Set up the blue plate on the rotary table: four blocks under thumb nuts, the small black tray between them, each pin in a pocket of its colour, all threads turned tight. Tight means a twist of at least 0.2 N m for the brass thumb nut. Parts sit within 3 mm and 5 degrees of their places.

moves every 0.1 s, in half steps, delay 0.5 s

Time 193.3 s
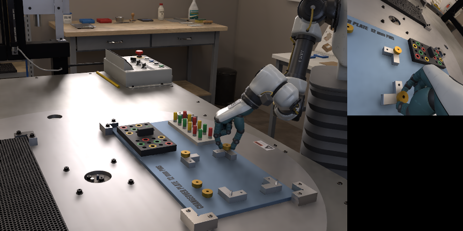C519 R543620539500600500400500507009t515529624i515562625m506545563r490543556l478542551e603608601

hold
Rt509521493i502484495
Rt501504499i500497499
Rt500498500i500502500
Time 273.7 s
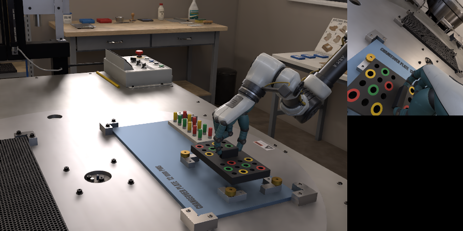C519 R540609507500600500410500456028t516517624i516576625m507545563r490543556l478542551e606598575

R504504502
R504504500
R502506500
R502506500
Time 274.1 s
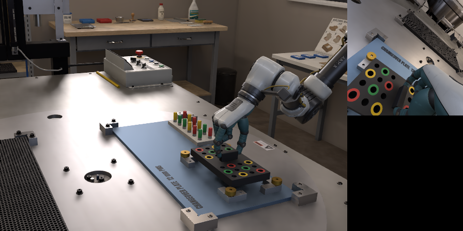C519 R540612507500600500410500456028t516517624i516576625m507545563r490543556l478542551e607599575

R504506502
R504504502
R504506502
R502506502
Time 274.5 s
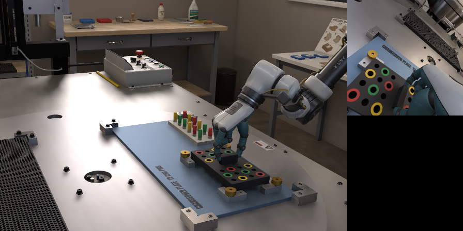C519 R540614507500600500410500456028t516517624i516576625m507545563r490543556l478542551e607599575

R502492502
hold
hold
hold
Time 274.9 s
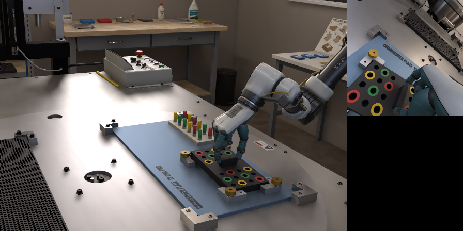C519 R540615507499600500410499456028t516518624i516576625m507545563r490543556l478542551e608600576

hold
hold
hold
R502496502
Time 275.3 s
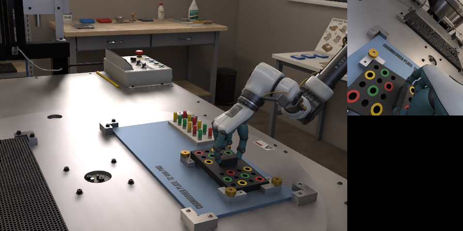C519 R540615507500600500410500456028t517517624i516576625m507545563r490543556l478542551e608600576

R502498502
R502502502
R502504502t501528493
R502506502
R502508502
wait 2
R502490504
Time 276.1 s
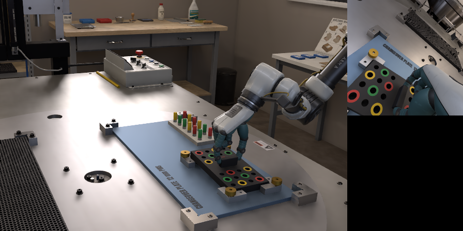C519 R540615507500600500410500456028t516517624i516576625m507545563r490543556l478542551e608600576

R502474504
R502460502
R504452500
R506462500
hold
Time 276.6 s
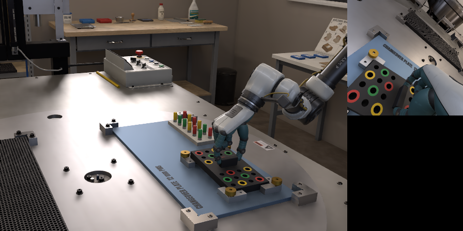C519 R540615507499600500410499456028t516517624i516576625m507545563r490543556l478542551e608600576

hold
hold
hold
hold
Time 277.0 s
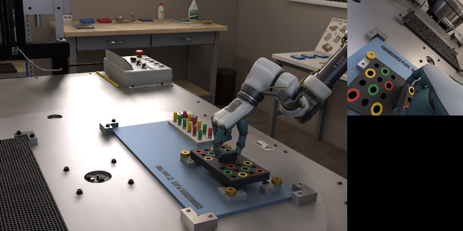C519 R540610507500600500410500456028t516517624i516576625m507545563r490543556l478542551e606598575

R504492498
hold
R504494498
R504498500
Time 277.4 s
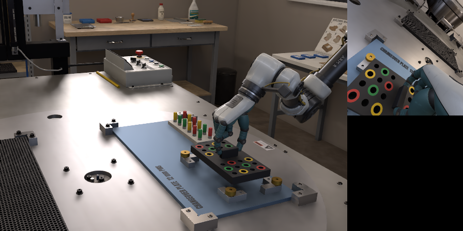C519 R540609507500600500410500456028t516517624i516576625m507545563r490543556l478542551e606598575

R504502500
R504504500
R504504500
R504504500
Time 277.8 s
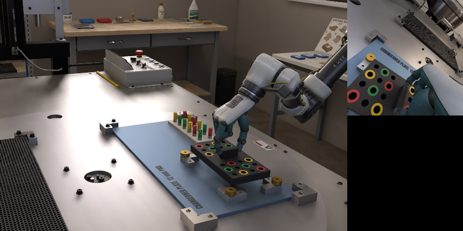C519 R540609507500600500410500456028t516517624i516576625m507545563r490543556l478542551e606598574

R502506500
R502506500
R502504500
R504504500
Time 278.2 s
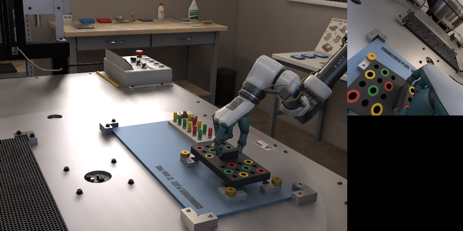C519 R541611507500600500410500456028t515517624i516576625m507545563r490543556l478542551e606598575

R504504500
R504506502
R504504502
R504504500
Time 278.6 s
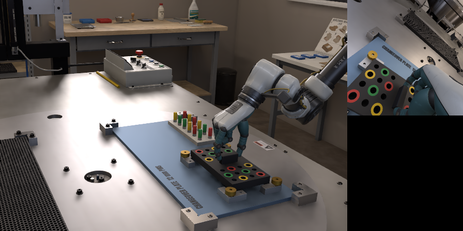C519 R540613507500600500410500456028t516517624i516576625m507545563r490543556l478542551e607599575

R502500500
R502498500
hold
hold
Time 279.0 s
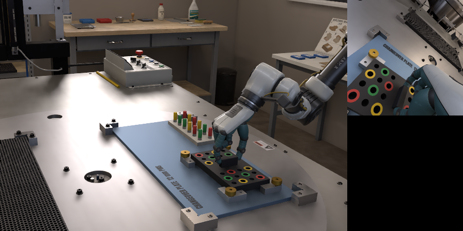C519 R541616507500600500410500456028t516517624i516576625m507545563r490543556l478542551e608600576

R504498500t501515498i501485498
Rt500499500i500499500
Rt500498500i500502500
Rt500496500i500504500
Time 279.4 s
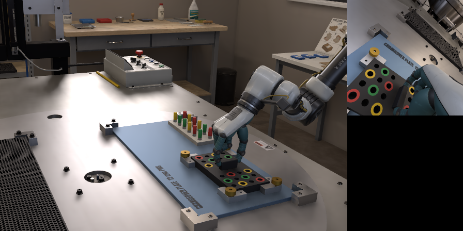C519 R541617507500600500410500456028t516517624i516576625m507545563r490543556l478542551e609600576

Rt500492500i500507500m500499503r500499502l500499501
Rt500494500i500507500m500499507r500497503l501497503
Rt500497500i500502500m500498507r500498506l500499504
Rt500501500m500500506r500499504l500499503
Rm500500505l501499505
Rr500500502l501499504
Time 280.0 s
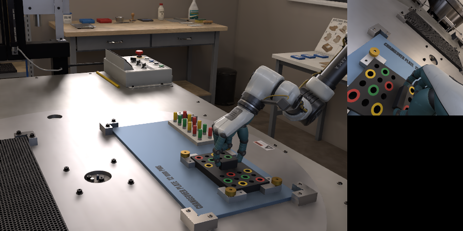C519 R541617507500600500410500456034t515514624i516580625m507545563r490543556l478542551e609600576

R502488500i499500500l501500504
R502474500r500500502l500500502
R502460500r500500502
R502456500r500500502
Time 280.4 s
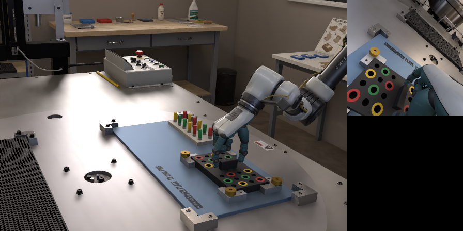C519 R541617507500600500410500456039t515510624i516584625m507543571r490540561l478540555e609600576

R504466500r500500502
R502480500
hold
hold
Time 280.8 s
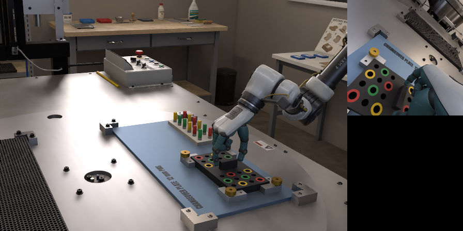C519 R541615507500600500410500456038t515510624i515584625m507544574r490540564l479539559e607599575

hold
hold
B500501499
B500505490
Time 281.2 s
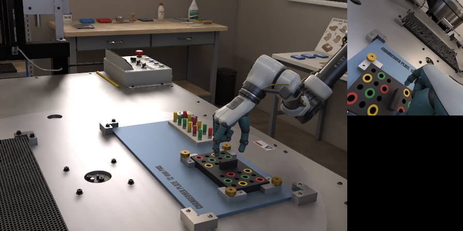C519 R541610507500600500410500456038t515510624i515584625m507544574r490540566l479539560e606598574

B501512474
B502521457
B503528443
B503531435
B503531434
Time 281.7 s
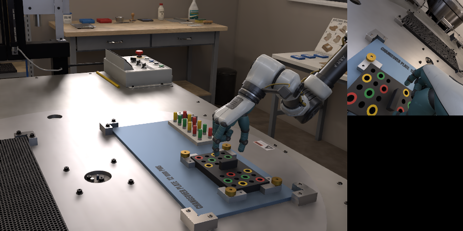C519 R540610508500600500410500457038t515510624i515584625m507544574r490540566l479539560e607598575

B503530439
B503524450
B502516466
B501507485
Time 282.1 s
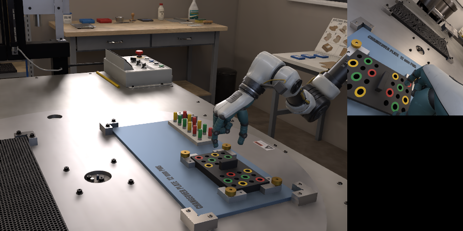C519 R543609525500600500404500471038t515510624i515584625m507544574r490540566l479539560e619598581

hold
hold
hold
hold
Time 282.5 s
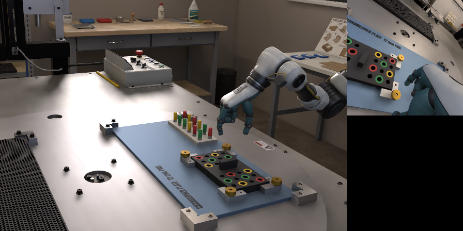C519 R548609542500600500401500485038t515510624i515584625m507544574r490540566l479539560e630598588

hold
hold
hold
hold
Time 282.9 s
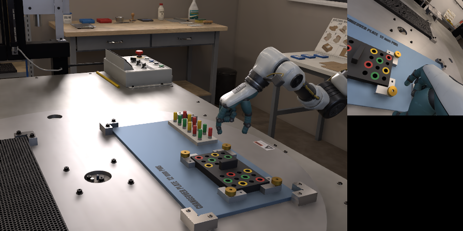C519 R547610543500600500401500485038t515510624i515584625m507544574r490540566l479539560e631598588

R489496519t500505500i500494500
R474496541500498500500t500511500i500488500
R455496566500496500500t500511500i500488500
R444496579500494500500t500510500i500487500
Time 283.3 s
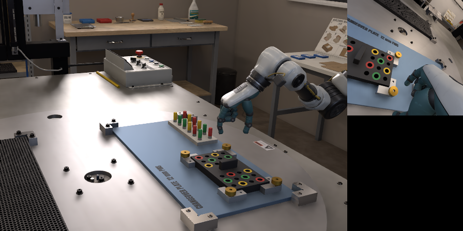C519 R548610543500600500401500485038t515510624i515584625m507544574r490540566l479539560e631598587

R448498578t500509500i500494500
R459504562500496500500t500504500i500494500
R476514537t500505499i501492498r500500499l500500499
R487522519t500503500i500498500r499500500l500501500
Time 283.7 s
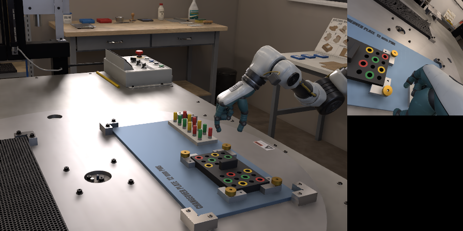C519 R543610549500600500401500484024t515519624i515573626m507544574r490540566l479539560e628594595

R498530506500498502500t500506498i501494498r500500499l500500499
R500530502t500501500i500502500r500500501l500500501
R502520500i500502501
Ri499504501
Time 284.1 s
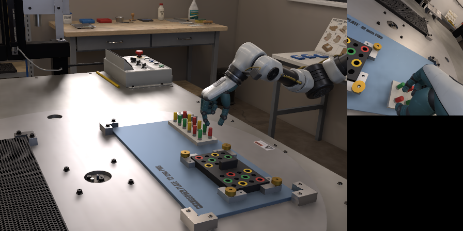C519 R534611561501600500402501481013t515526624i515565626m507544574r490540566l479539560e625587605

hold
hold
hold
hold
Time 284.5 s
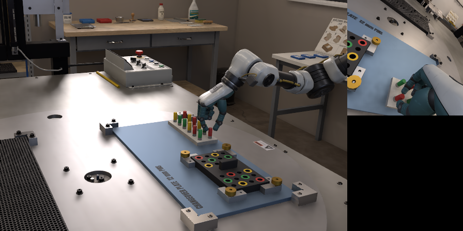C519 R533617563500600500402500480008t515530624i516563625m507544574r490540566l478539560e626588606

Rt500504500i501496500
hold
Rt499504500i500496500
Rt500504500i500496500
Ri500496500
Rt500499500i500497500
Rt500503499i500497499r500500499l501500499
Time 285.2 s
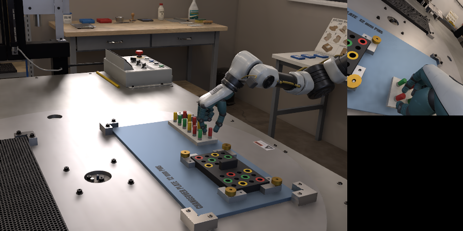C519 R533617563500600500402500480006t515531624i516562625m507544574r490540566l478539560e626588606

Rt501508497i501493497m500500497r500500497l501500497
R502494498t501512496i501491496
R502478498m500500497r500500497l501500497
R504458494t501510497i502490497m500500497r500500497l501500497
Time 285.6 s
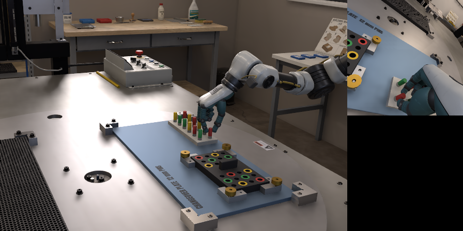C519 R533617563500600500402500480002t515534624i516559626m507544574r490540566l478539560e626588606

R511442473t501506498i501494498m500500497r500500497
R523440447t501503499i501497499m500500497r500500497l500500498
R532458415t501504499i501496499m500500497r500501498l500501498
R539480396i500496499l500501499
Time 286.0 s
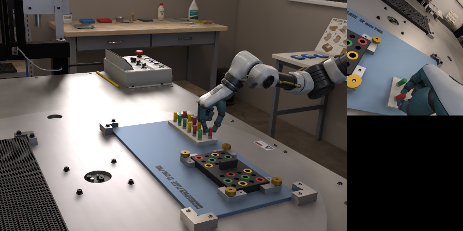C519 R533617563500600500402500480000t515535624i516558625m507544572r490540564l479539558e626588606

R542494384
R544496384r499501500
R544498384
R546498384
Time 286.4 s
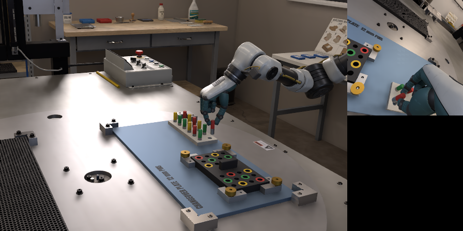C519 R535609558500600500402500481001t515535624i516558625m507544568r490540560l479539555e624587603

R544496386
R546496384
R544496386
R543498388
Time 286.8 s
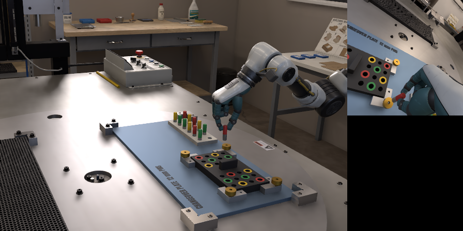C519 R542606537500600500402500480001t515535624i516558625m507544566r490541559l479540554e627596579

R539500400
R534508416
R523516447
R511522473
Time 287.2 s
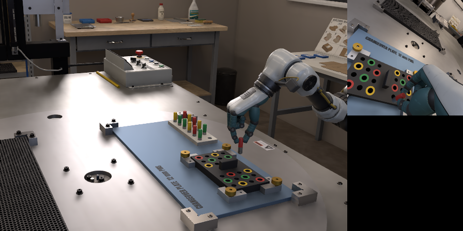C519 R551607512500600500402500480001t515535624i516558625m507544566r490541559l479540554e637597549

R504516492
hold
R504498500
hold
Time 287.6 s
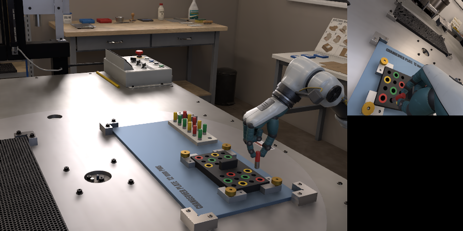C519 R558607495500600500402500481001t515535624i516558625m507544566r490541559l479540554e642595538

hold
R502496500
hold
R500500500
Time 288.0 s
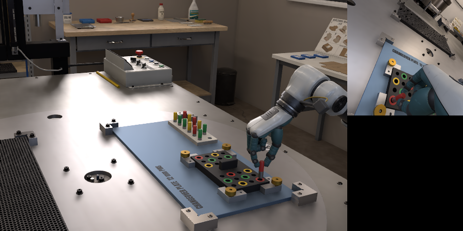C519 R559611492500600500402500480001t515535624i516558625m507544566r490541559l479540554e644595536

R502504500
R502508500
R504508500
R502508500
R504508500
R504510500
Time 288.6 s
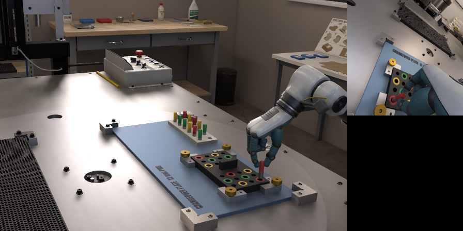C519 R559611492500600500402500480001t515535624i516558625m507544566r490541559l479540554e644595536

R504510500
R502506498t500503500m500500501
hold
hold
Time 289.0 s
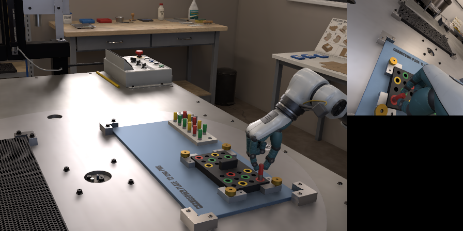C519 R559614492500600500402500480001t515535624i516558625m507544566r490541559l479540554e645596537

Rt501505499i501495499
hold
Rt501504499i501496499
Rt500501500i500499500
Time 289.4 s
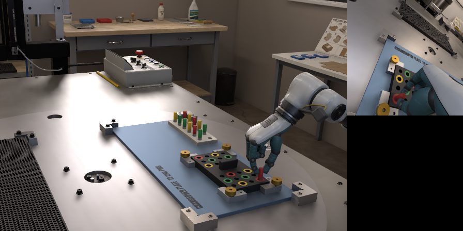C519 R559616492500600500402500480001t515535624i516558625m507544566r490541559l479540554e645596537

Rt500499500i500501500
Rt500497500i499503500
Rt500495500i499505500
hold
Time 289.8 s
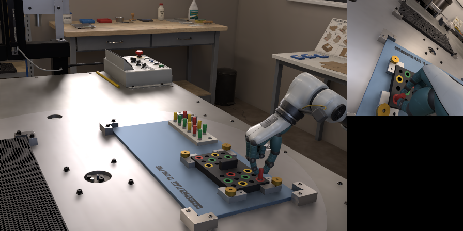C519 R559616492500600500402500480001t515535625i516558626m507544567r490541559l479540554e645596537

Ri500503500m500500502r500500502l500500502
Rm500501503l500500503
Rm499501503r500500502l500500503
Rm499500502r500500502
Rm500500502r500500502l500500502
